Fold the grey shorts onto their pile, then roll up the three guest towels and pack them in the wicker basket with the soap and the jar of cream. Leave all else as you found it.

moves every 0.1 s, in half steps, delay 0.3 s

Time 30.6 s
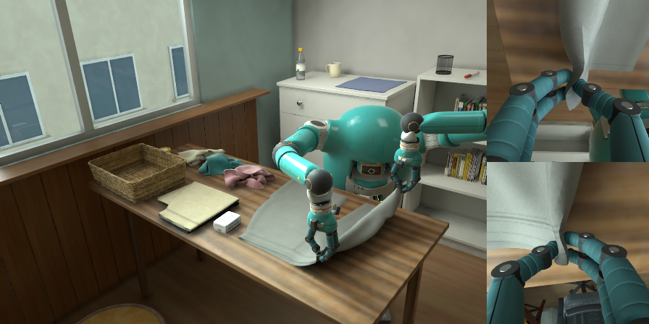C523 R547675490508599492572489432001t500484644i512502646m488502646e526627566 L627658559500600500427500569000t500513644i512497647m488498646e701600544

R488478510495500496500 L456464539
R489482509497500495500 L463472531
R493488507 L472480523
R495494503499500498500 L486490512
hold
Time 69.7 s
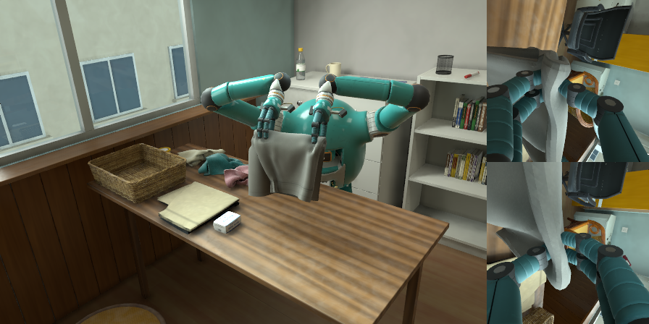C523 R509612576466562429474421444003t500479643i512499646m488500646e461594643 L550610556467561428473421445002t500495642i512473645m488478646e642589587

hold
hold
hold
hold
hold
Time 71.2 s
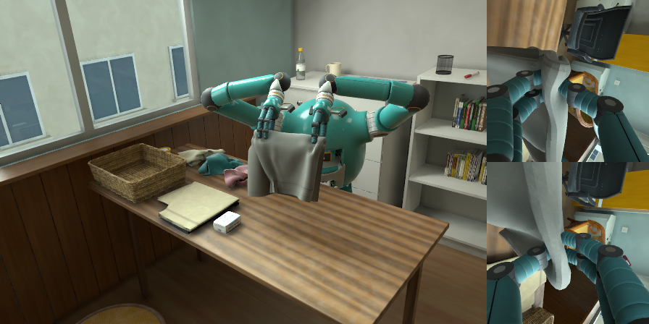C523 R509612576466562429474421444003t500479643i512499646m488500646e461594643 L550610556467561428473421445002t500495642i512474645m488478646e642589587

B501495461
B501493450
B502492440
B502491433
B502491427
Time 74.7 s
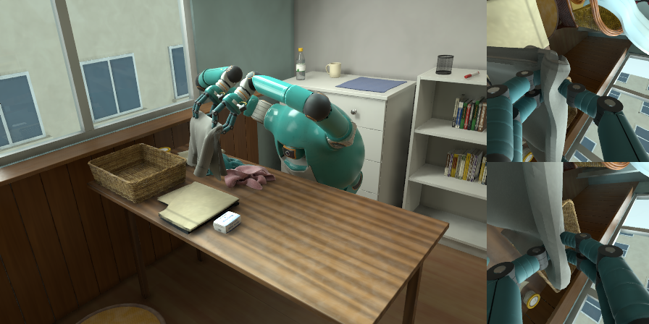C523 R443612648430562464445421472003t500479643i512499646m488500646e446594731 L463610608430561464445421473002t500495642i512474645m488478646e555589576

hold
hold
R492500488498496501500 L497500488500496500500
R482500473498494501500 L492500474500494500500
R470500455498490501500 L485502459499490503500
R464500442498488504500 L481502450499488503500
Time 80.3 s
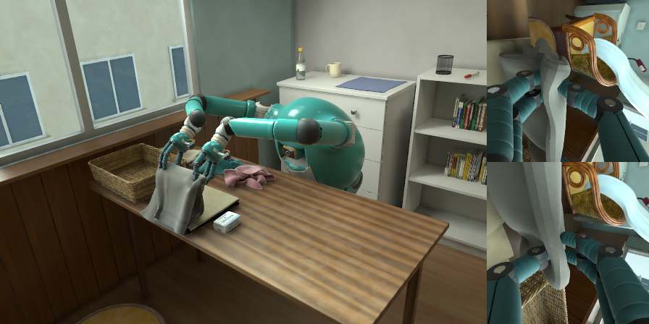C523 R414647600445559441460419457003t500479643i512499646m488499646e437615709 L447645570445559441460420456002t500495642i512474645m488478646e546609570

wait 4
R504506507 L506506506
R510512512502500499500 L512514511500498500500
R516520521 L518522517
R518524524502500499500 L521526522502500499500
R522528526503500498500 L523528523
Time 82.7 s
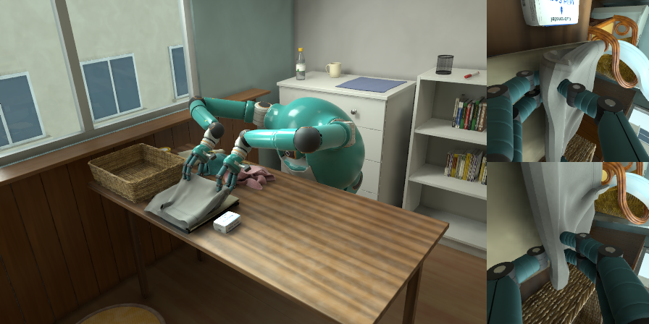C523 R433670621448565445456424452003t500479643i512499646m488499646e435621722 L466669590448565444457424452002t500495642i512474645m488478646e546616568

R519522521 L519522521503500498500
R514516517502500499500 L514516515
L508508509
R502502503
hold
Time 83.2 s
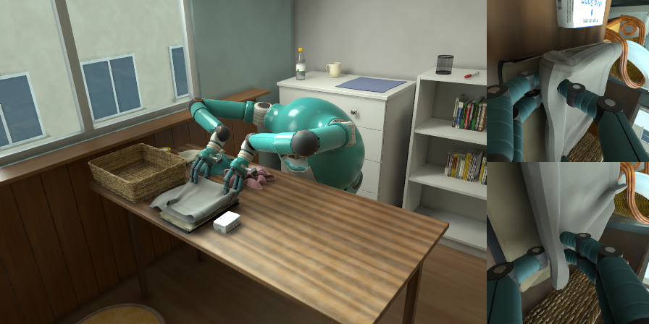C523 R438677627449566445455425451003t500479643i512499646m488499646e435624724 L471675596449567445455425451002t500495642i512474645m488478646e544619568

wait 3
R501500502t500527488i500480488m500481488 L503500501t500481485i500517495m500526490
R503500505t500513495i500500496m500500496 L504500502t500501497i500509498m500513496
R504500507t500496501i500522501m500523501 L505498504t500527503i500499501m500498500
R503498505t500489502i500524501m500525501 L503498505t500529504i500495502m500491501
R505498504t500486503i500530501m500529501 L503498505t500534503i500492502m500488501
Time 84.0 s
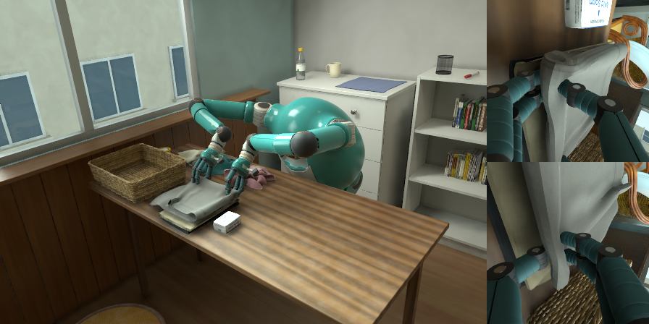C523 R439677628449567446455426451004t500479644i512500646m488501646e435624725 L472676597449567445455426450003t500497642i512475645m488478646e544619569

R504498502i500518500m500517500 L503498505t500519501i500495501m500492501
R504498502t500497500i500509500m500508500 L503498505t500508500m500497500
R505498504i500501500m500501500 L503498505
R505500504 Lt500498500
R506498506 L503498505t500499500
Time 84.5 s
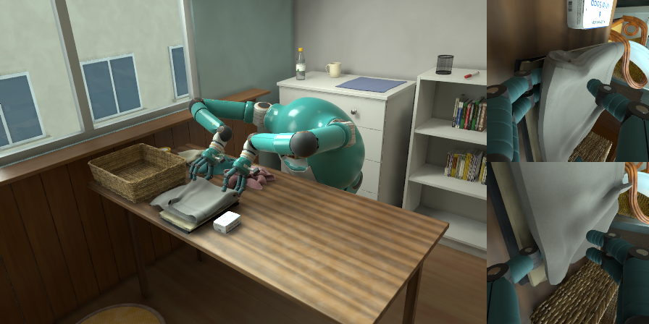C523 R440677629449567446455426451046t500468646i512531647m488531646e435624725 L473676598450567445455426450047t500533646i512469647m488469647e543619569

R510496512502500496500 L512496514502500496500e499486503
R518492520506498494500 L519492521506500494500
R523490523507498493500t500501500 L521492525507500493500
R521492525507500493500 L521492525507498493500
R521492525507500493500 L521492525507498493500
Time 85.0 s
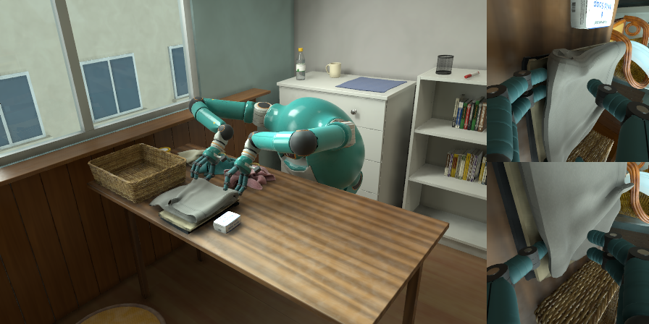C523 R443676632451569447453428449046t500468645i512531647m488531646e435622727 L476675601451569447453428449046t500532646i512469647m488469647e543617570

R520490523508500495500e504480509 L521488522507500493500
R517474518512500490500e507470507 L520474516512500490500
R512458514515500486500e511466505 L519458507516500487500
R509448511516500485500 L518448502516500485500
R508448509519500485500 L517448501518500483500
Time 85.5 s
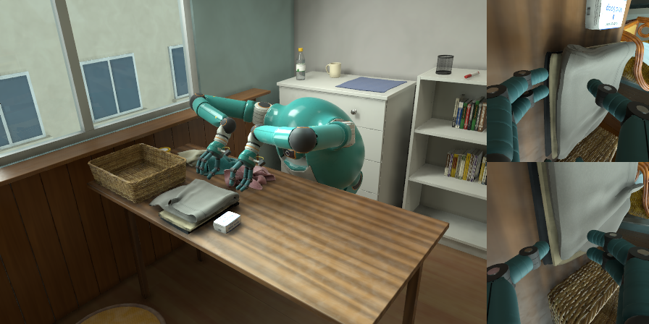C523 R448673638456576453449436443045t500469645i512530647m488531646e437618730 L482671607457576452449435444046t500532646i512469647m488469647e544615570

R507444503521500484500 L518446483520500482500
R503438493520500482500 L517440465521500484500
R500436488520500482500 L518440455521500484500
R500436488521500481500 L517440453520500482500
R501436490521500481500 L517440453520500482500
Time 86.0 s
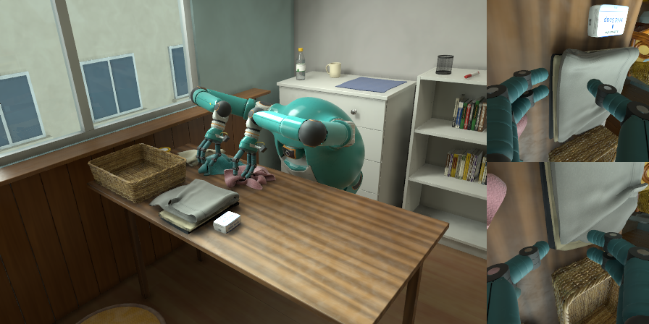C523 R451658640469589466440454434045t500469645i512530647m488531646e439610728 L487657604469589466440454434046t500532646i512469647m488469647e553608566

R499440491518500483500e512470461 L516444456518498483500
R501464494511500491500 L511466473511500491500
R501488497 L504488492502500496500
hold
hold
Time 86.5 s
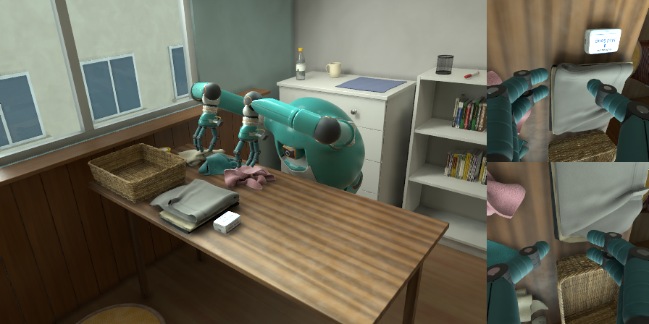C523 R451643637483597481435474428045t500469645i512530647m488531646e441603719 L492643593482597482435475429046t500532646i512469647m488469647e562606563

hold
hold
R496502483t500505500i500495500m500495500
R493506464498500501500
R490512442498500504500t500505500i500495500m500495500
R486514428t500505500i500495500m500495500
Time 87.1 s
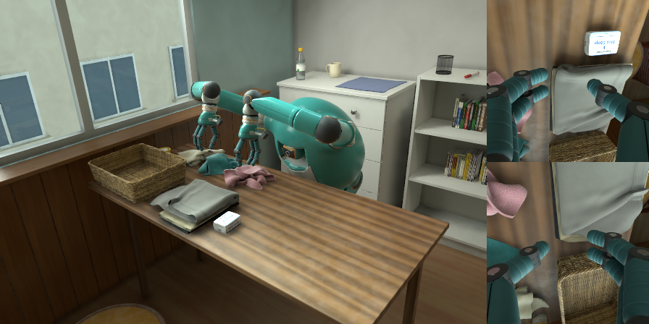C523 R451643637483597481435474428044t500469645i512530647m488531646e441603717 L492643593483597481435475429046t500532646i512469647m488469647e562605563

R483516423495500503500t500505500i500495500m500495500
R482520426493502504500t500505500i500495500m500495500
R482526428t500505500i500495500m500495500
R481526431496500505500t500505500i500495500m500495500e514508448
R478528433494500506500t500505500i500495500m500495500
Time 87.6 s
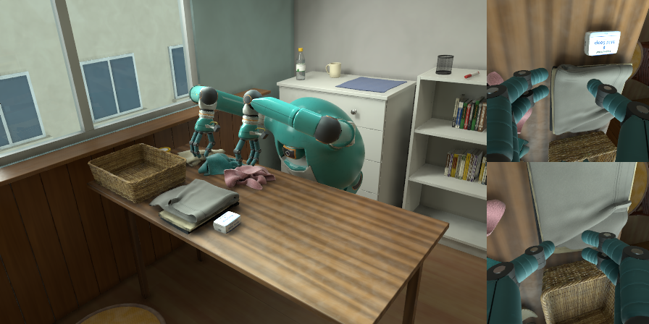C523 R447646620481596479436471429028t500477645i512522647m488523646e442605702 L492643593483597481435474429046t500532646i512469647m488469647e562605563

R475530437t500505500i500495500m500495500
R475534440495500503500t500505500i500495500m500495500
R473534441495500503500t500505500i500495500m500495500
R471534445496500505500t500505500i500495500m500495500
R470538448496500505500t500505500i500495500m500495500
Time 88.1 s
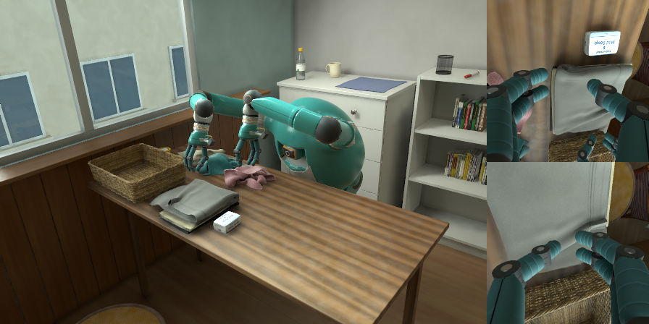C523 R441654602477594476436467431014t500485645i512515647m488516646e445610688 L492643593483597481435474429046t500532646i512469647m488469647e562606563

R469540449t500505500i500495500m500495500
R466546453t500505500i500494500m500495500
R466550455i500495500m500495500
R468552459t500504498i500496498m500497498e522530461
R474544467t500514493i500489495m500489495
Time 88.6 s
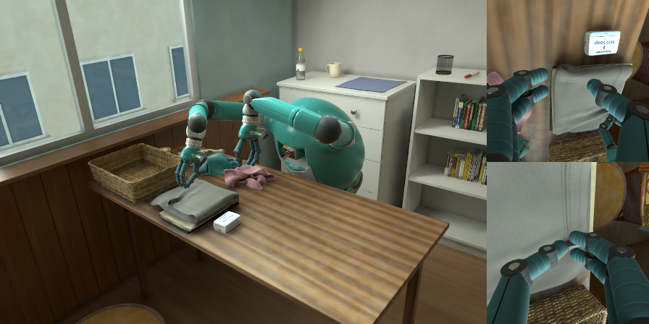C523 R432664587475593473437463432000t500492645i512508647m488509647e450618676 L492643593483597481435474429046t500532646i512469647m488469647e562606563

R480532480t500525485i500480489m500481490
R479520497t500519489i500485492m500485493
R477508513t500511494i500491495m500491496
R475504521t500503498i500497499m500497499
R477504520t500505497i500495498m500495498
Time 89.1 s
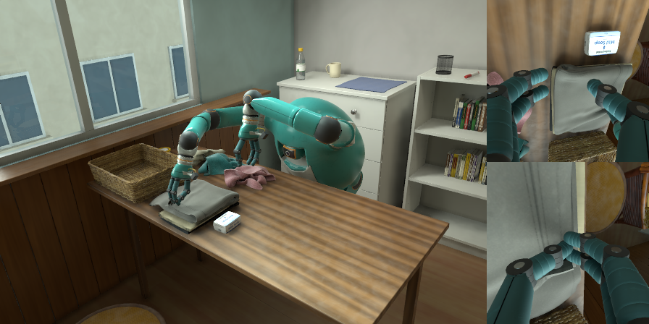C523 R425676579475593473437463432000t500499643i512502645m488503645e454624668 L492643593483597481435474429046t500532646i512469647m488469647e562605563

R476504518t500518490i500485493m500486493
R477504520t500528480i500476486m500477487
R475502521
R477504520t500526481m500478487
R486502512t500523483
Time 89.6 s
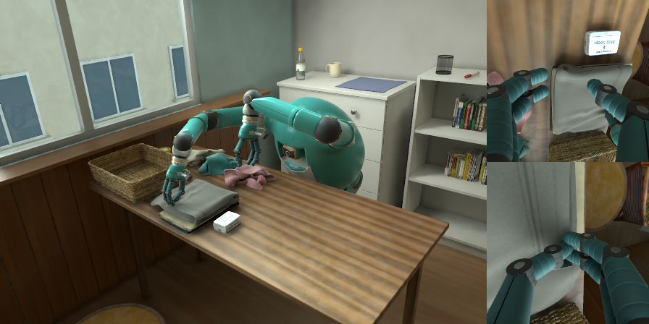C523 R419677584474593473437463432000t500499643i512502645m488503645e450625673 L492643593483597481435474429046t500532646i512469647m488469647e562605563

hold
hold
R500500500
hold
hold
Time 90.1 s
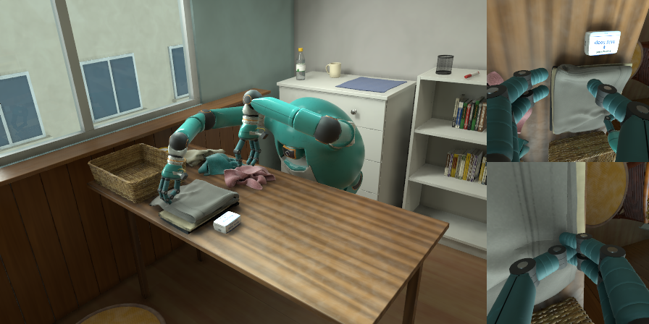C523 R415677587474593473437463432000t500503641i512498644m488499644e448626675 L492643593483597481435474429046t500532646i512469647m488469647e562605563

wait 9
R500502500
hold
hold
hold
R499502498
hold
hold
hold
hold
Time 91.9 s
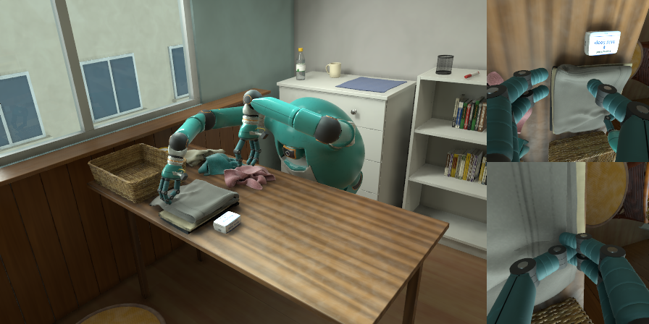C523 R415678587474593473437463432000t500503641i512498644m488499644e449626675 L492643593483597481435474429046t500532646i512469647m488469647e562605563

R500502500
hold
hold
hold
R500502500
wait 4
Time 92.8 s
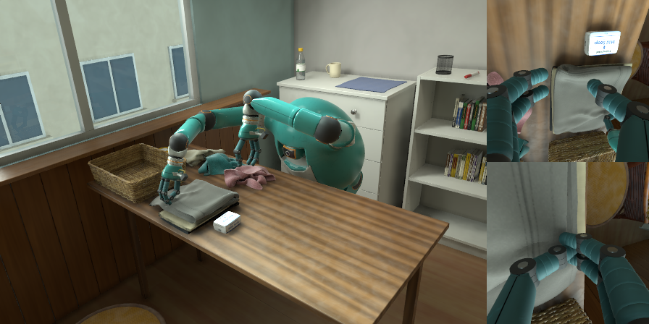C523 R415678587474593473437463432000t500503641i512498644m488499644e448626675 L492643593483597481435474429046t500532646i512469647m488469647e562605563

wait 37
R501482502t500521484i500482489m500483489 L503500501502500499500t500502500i500498500m500498500
R502460503t500507494i500495496m500495496 L508500504503498498500
R508440509t500481502i500519502m500519502 L513500508505496497500
R514432517500498500500t500471504i500531503m500531503 L515502512505496497500
R519430526503490498500t500466505i500528503 L515502512507494496500
R525440531508482495500t500474504i500523502m500522502 L517502511507494496500e507494500
R534444540510480493500 L517502511506494494500
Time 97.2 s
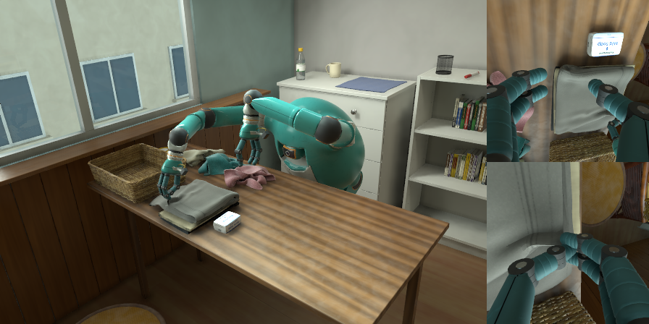C523 R416669588474593473437463432000t500499640i512503643m488504643e448621677 L494643595485597483436478427049t500534646i512468647m488468647e562606563

R541446547510480493500t500495500e489466538 L518500512506496494500
R548450555510478493500e487468549 L516500513507496496500
R551456560510478493500e486474548 L518500512507494496500
R555464562510480493500e486480548 L517502511507494496500
R555472562510480493500e488482544 L517502511507496496500
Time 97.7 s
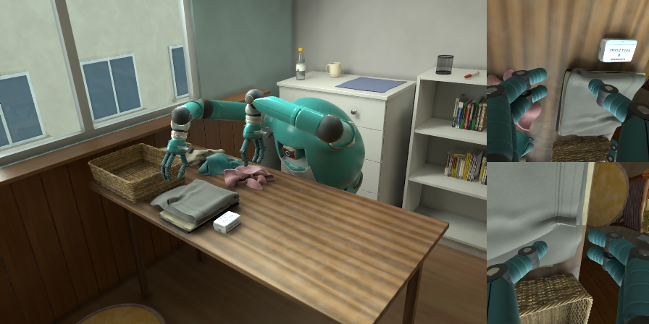C523 R425653599483595475448470420049t500466646i512532647m488532647e445612687 L498643598490599488438484423049t500534646i512467647m488467647e564605563

R555482558512478492500e491486537 L517502511507496496500
R555490555514478493500 L518502512507494496500
R554494553516478495500 L517500511507494496500
R557496554518478495500 L517502511506496494500
R560496554520478494500 L517502511506496494500
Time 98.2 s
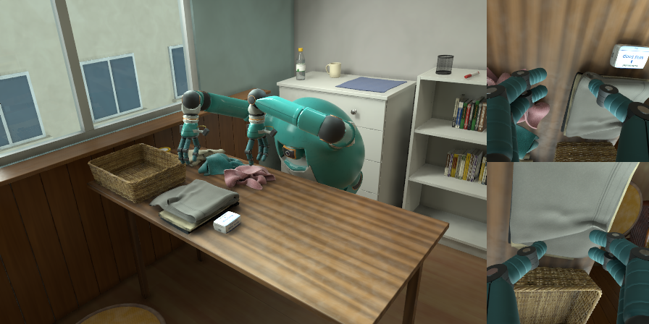C523 R440645615492598482464480409050t500466646i512533647m488533647e442608698 L503644601494600493442491419049t500534646i512467647m488467647e565605562

R560496551518478495500 L517502511507496496500
R550498544514482496500e502488511 L514500510505496497500
R535500532511488495500 L510500508503496498500
R518500517508494497500
L500500500502500499500
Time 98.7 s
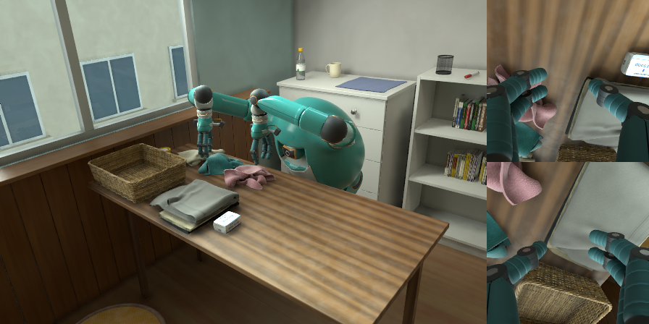C523 R456644629498600496483496402050t500466646i512533647m488533647e442606702 L508644604499600499445498416049t500534646i512467647m488467647e567605561

R502500499
hold
B499500500
B491499500
B476497500
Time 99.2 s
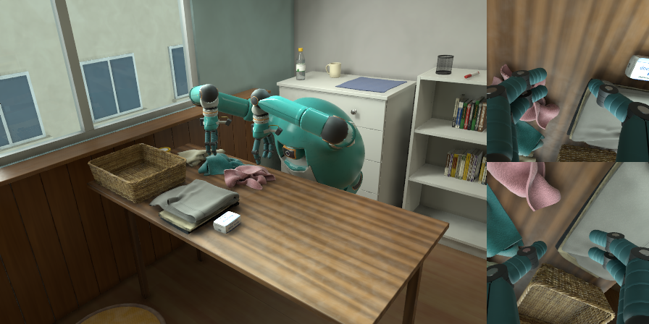C523 R460644633500600500487500401050t500466646i512533647m488533647e442605702 L509644604500600500446500416049t500534646i512467647m488467647e567605561

B461495500
B451494500
B448494500
B452495500
B463496500
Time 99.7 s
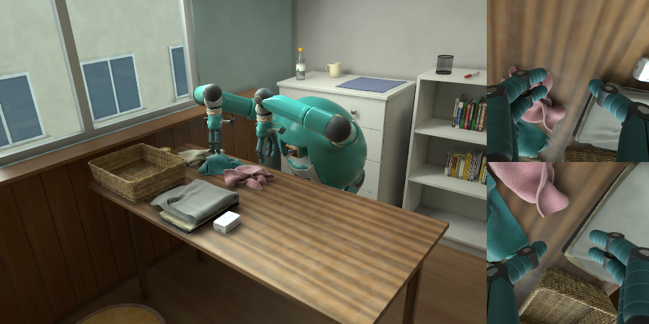C523 R467644641500600501487501401050t500466646i512533647m488533647e452605713 L516644613500600500446500416049t500534646i512467647m488467647e577605572

B479498500
hold
hold
hold
hold
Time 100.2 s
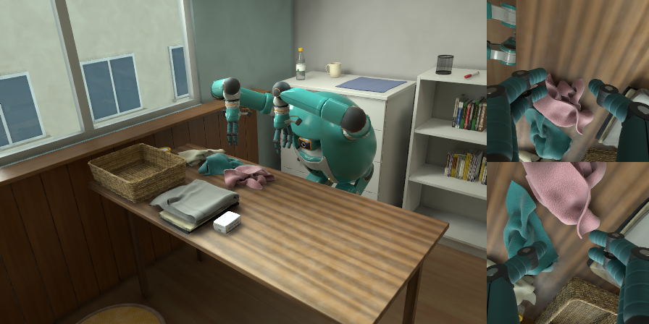C523 R482644657499600500487500401050t500466646i512533647m488533647e464605725 L531644628500600500446500416049t500534646i512467647m488467647e588605584

hold
hold
hold
R494512494t500501500i500499500m500499500
R487526487t500509498i500493499m500493499
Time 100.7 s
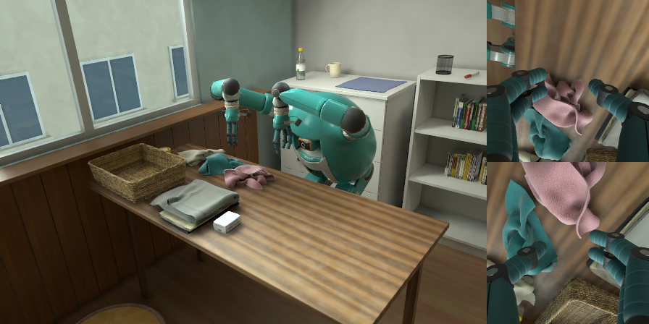C523 R481644655500600500487500401050t500466646i512533647m488533647e463605725 L530644627500600500446500416049t500534646i512467647m488467647e588605584

R480542480t500503500i500497500m500497500
R476554478t500509498i500493499m500493499
R477560479t500499501i500500501m500500501
R481560482i500501500
R487560487
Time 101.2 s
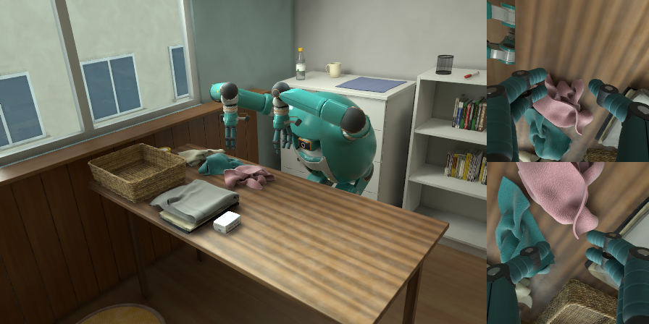C523 R477651652500600500487500401041t500471645i512529646m488529646e462610723 L530644627500600500446500416049t500534646i512467647m488467647e588605584

R493562493i500501500m500501500e492526503
R496564498e493520504
R497562499
R499552498
R499540498
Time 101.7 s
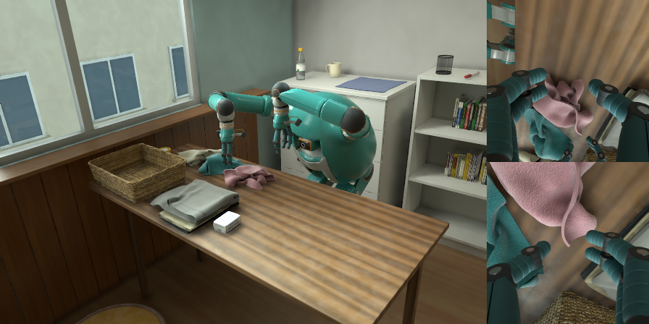C523 R474667649500600501487501401041t500470646i512529646m488529647e460617722 L530644627500600500446500416049t500534646i512467647m488467647e588605584

R500520500
hold
hold
hold
R502500499t500505500i500495500m500495500
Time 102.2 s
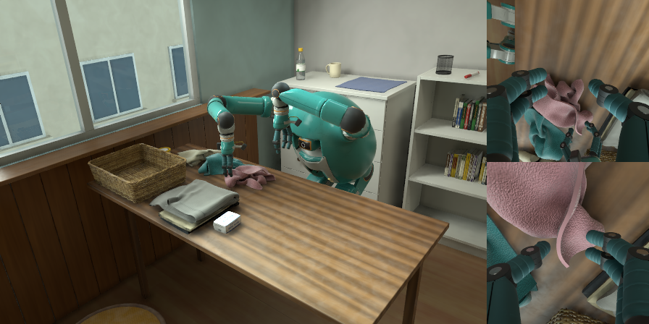C523 R473678649500600500487500401042t500470646i512529647m488529647e459621722 L530644627500600500446500416049t500534646i512467647m488467647e588605584

R506502498
R506502498t500505500i500495500m500494500
R504500499t500505500i500495500m500494500
Rt500505500i500495500m500494500
Rt500505500i500495500m500494500
Rt500505500i500495500m500494500
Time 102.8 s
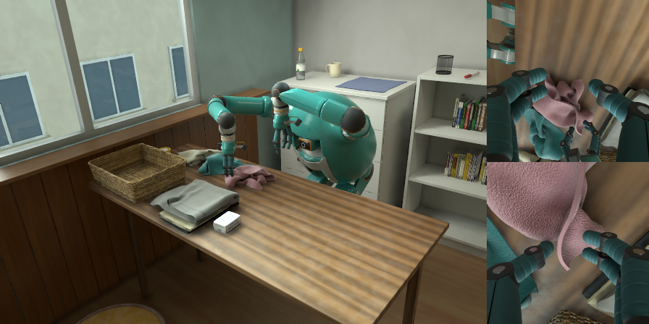C523 R474678648500600500487500401031t500475646i512524647m488524647e459621721 L530644627500600500446500416049t500534646i512467647m488467647e588605584

Rt500505500i500495500m500494500
Rt500505500i500495500m500494500
Rt500505500i500495500m500494500
Rt500505500i500495500m500494500
Rt500505500i500495500m500494500
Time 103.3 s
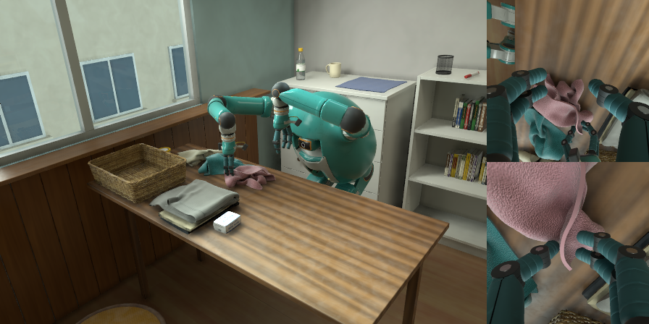C523 R474678648500600500487500401016t500483646i512517647m488515647e459621721 L530644627500600500446500416049t500534646i512467647m488467647e588605584

Rt500505500i500495500m500494500
Rt500505500i500495500m500494500
Rt500505500i500495500m500494500
Rt500506500i500494500m500493499
Rt500507499i500494499
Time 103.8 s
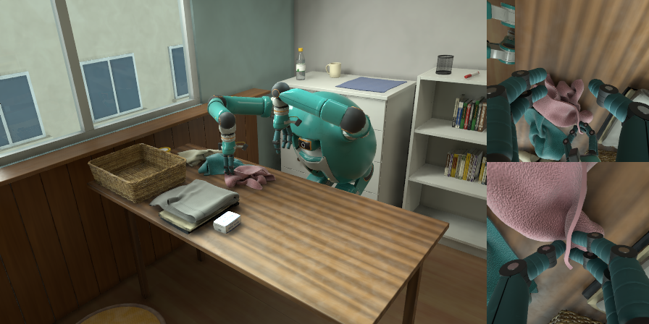C523 R474678648500600500487500401001t500490646i512510647m488507647e459621721 L530644627500600500446500416049t500534646i512467647m488467647e588605584

Rt500502498i500493499m500495498
Rt500507497i500495498m500493497
Rt500513494i500491496m500488495
Rt500520491i500488494m500484493
Rt500521489i500486493m500483491
R500498500 L502500499
R502484499496500501500t500520490 L506500494
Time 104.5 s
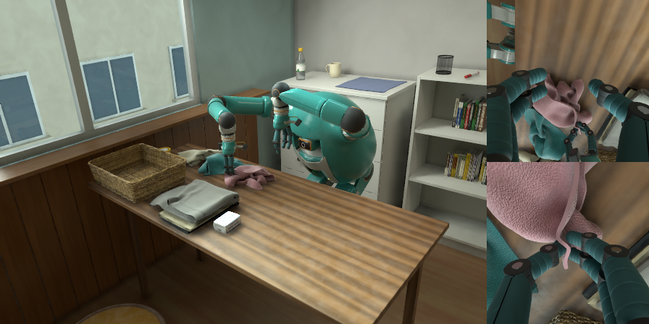C523 R474678648500600500487500401000t500492647i512505647m488504648e459621721 L530644627500600500446500416049t500534646i512467647m488467647e588605584

R503464501491500501500m500483492 L510500486
R506444501488500500500 L516502480
R509430499487500502500 L520502475
R511424498485500503500 L522502471
R512424497485498503500e505466518 L522502469
R517428496484496501500e505470516 L522502469
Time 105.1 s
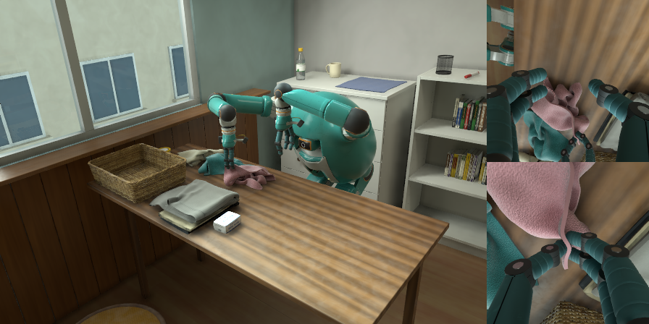C523 R476667648499600492487492401000t500493647i512505647m488505648e459617725 L533644623500600500446500416049t500534646i512467647m488467647e592606582

R521430491483496499500e506472513 L523502470
R526432488484496501500 L522502471
R530432487484496501500 L522500471
R535436484484494501500 L523502470
R540436481481494500500 L523502470
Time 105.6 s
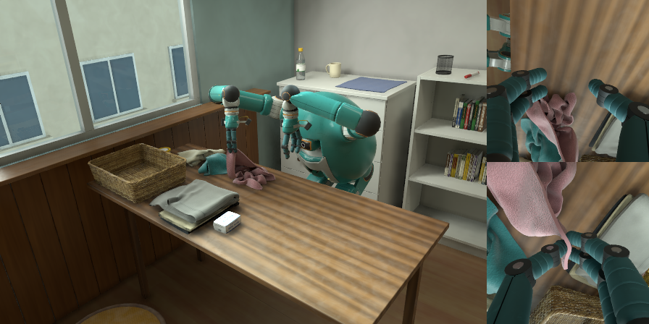C523 R480647646498597477490477403000t500493646i512505647m488505648e461609728 L538645615500600500446500416049t500534646i512467647m488467647e602608579

R545436478481496500500 L521502470
R547440476484496501500 L520500472
R539452479487496502500e514476488 L518500476
R529468486490496499500e512480492 L512502482
R514482493494498499500 L506502491
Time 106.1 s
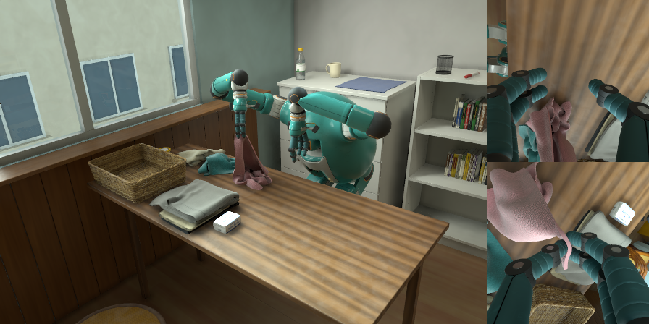C523 R491630640498592462494462408000t500493646i512505647m488505648e464603726 L544645607500600500446500416049t500534646i512467647m488467647e610610578

R503494498
hold
hold
hold
hold
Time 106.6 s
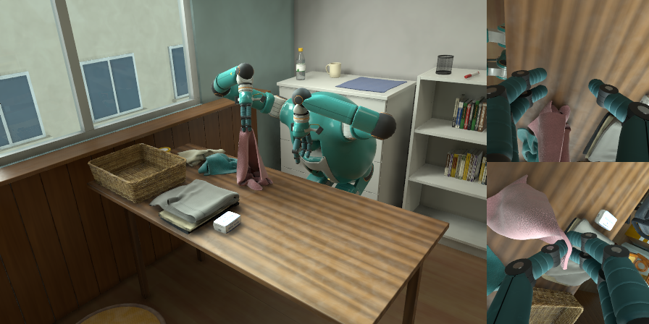C523 R495625638498591458496458410000t500493646i512505647m488505648e465600725 L546645604500600500446500416049t500534646i512467647m488467647e613610578

hold
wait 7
L491502497501506502500t500495500i500505500m500505500
L480506492501514502500
L467510486502524503500t500495500i500505500m500505500
L459514484505530504500t500492498i500506498m500506498
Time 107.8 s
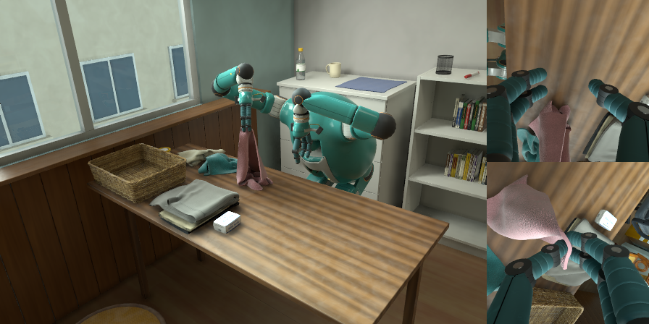C523 R495625638498591458496458410000t500493646i512505647m488505648e465600725 L545646604500600500445500417048t500533646i512468647m488468647e612610578

L457514485505534504500t500499500i500501500m500501500
L457514485505534504500i500501500m500501500
L457514490505534504500t500502501i500499501m500499501
L458514491503532505500e469508501
L461514495503534505500e471504503
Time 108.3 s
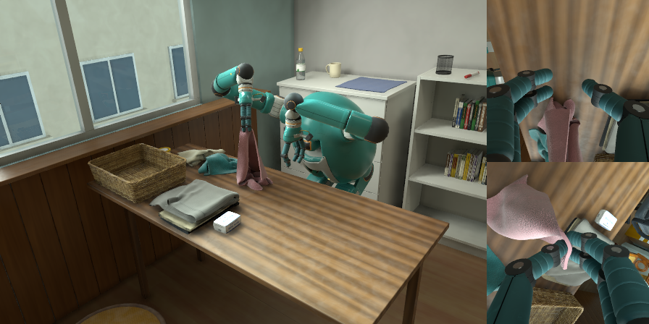C523 R495625638498591458496458410000t500493646i512505647m488505648e465600725 L535649601498600505424502435036t500527645i512474646m488474646e605614577

L462514496503534505500
L464516500505534504500
L466516503505532504500
L469516508505532504500
L472516511508532504500
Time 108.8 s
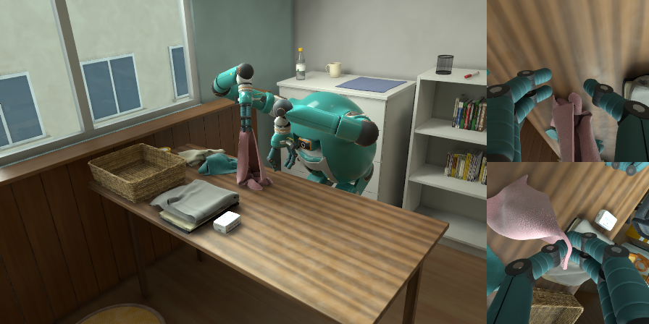C523 R495625638498591458496458410000t500493646i512505647m488505648e465600725 L524653600497599511408501462037t500528646i512473647m488473647e596617578

L471516514514530503500
L472516516518526502500
L472518516519526504500
L474516515519526504500
L475518516521526503500
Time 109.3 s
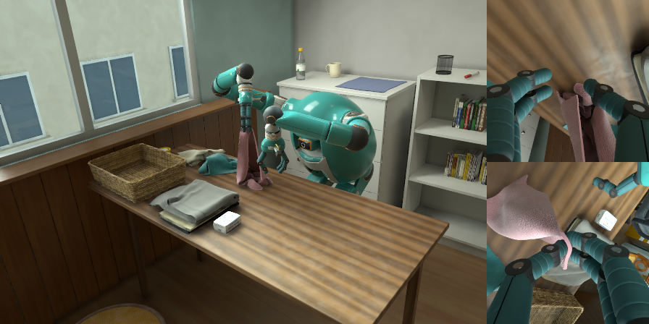C523 R495625638498591458496458410000t500493646i512505647m488505648e465600725 L516657603499598522401501489037t500528646i512473647m488473647e588621579

L473518518520528501500
L472518519520528501500
L473518520521526503500
L475518521519526504500
L475520524518526502500
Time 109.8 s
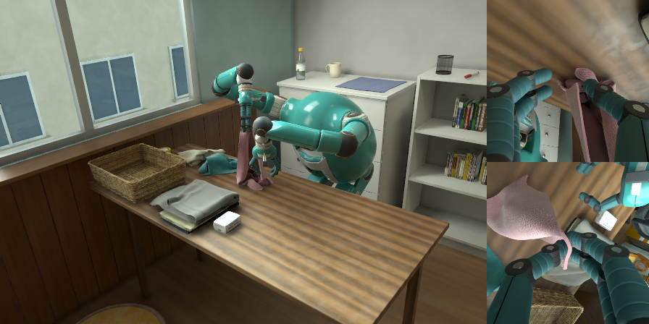C523 R495625638498591458496458410000t500493646i512505647m488505648e465600725 L509662609505592540401499515037t500528646i512473647m488473647e579628581

L476520525520526501500
L477518527520526501500
L481514522516522502500e467508522
L487512516511516502500e475504516
Le490500507
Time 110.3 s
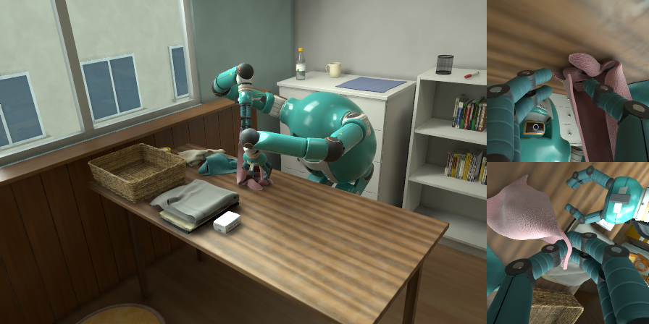C523 R495625638498591458496458410000t500493646i512505647m488505648e465600725 L503666615515583554408492538037t500528646i512473647m488473647e568634587

L499502503
L500500500500500500500
hold
hold
hold
